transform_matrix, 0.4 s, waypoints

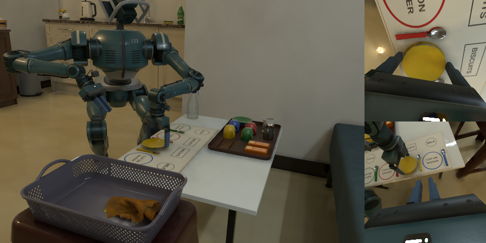R 467 -116 176, 45 54 -71, 77 -64 0, 17. L 494 98 28, -3 3 -100, 86 50 -2, 110. Base. Camera 1752 -201 543, -90 30 -31, 30 95 4
right matrix: 0.453 0.771 0.448 0.467 0.545 -0.637 0.545 -0.116 0.705 -0.002 -0.709 0.176; gripper: 0.017
left matrix: -0.502 0.864 -0.035 0.494 0.864 0.503 0.026 0.098 0.040 -0.017 -0.999 0.028; gripper: 0.110
base: 0.000 0.000 0.000

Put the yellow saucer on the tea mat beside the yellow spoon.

left matrix: -0.501 0.865 -0.035 0.490 0.864 0.502 0.027 0.106 0.041 -0.016 -0.999 0.034
